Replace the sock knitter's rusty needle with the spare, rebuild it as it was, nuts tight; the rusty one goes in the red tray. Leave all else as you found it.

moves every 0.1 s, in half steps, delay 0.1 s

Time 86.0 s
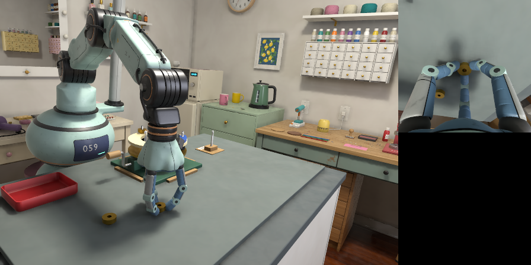C514 R484576386500600500565500424021t500481647i516509647m484509647e435484452

Rt500493500i504502500m496502500
Rt500488499i507504500m493504500
Rt500485499i509506500m491506500
Rt500496500i504503500m496503500
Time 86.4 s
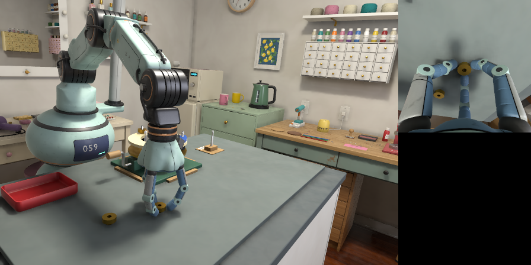C514 R484576386500600500565500424033t500473647i521511647m480511647e435484452

Rt500505500i499500500m501500500
Rt500508500i496498500m503498499
Rt500506500m503498499
hold
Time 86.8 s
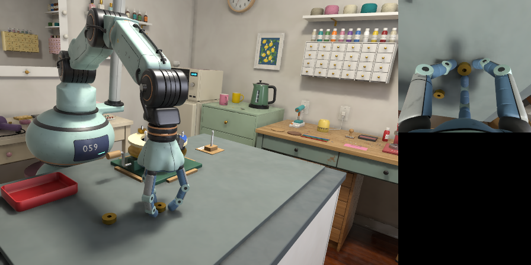C514 R484576386500600500565500424033t500475646i521512647m479512647e435484452

Rm501499500
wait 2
R500482500t500498500i502501500m498501500
R499462502500506500500
R497440507500532500500
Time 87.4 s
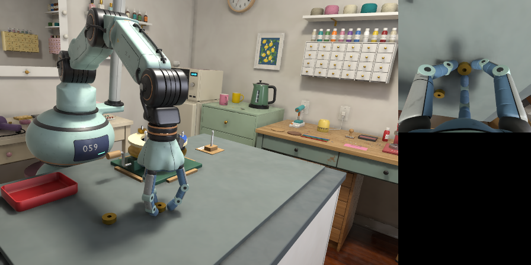C514 R484575386500600500565500424031t500476647i520512647m480512647e435483452

R495426515500560500500
R489418534501574498500
R482420553503578499500
R476430572502578501500
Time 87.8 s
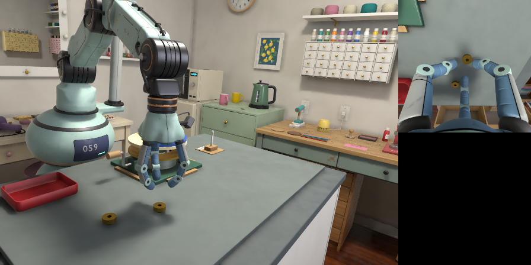C514 R482560390500600499533499406034t500475647i522513647m478512647e433471457

R473446582502578501500
R473460589502576501500
R470468594502578501500
R468476598502578501500
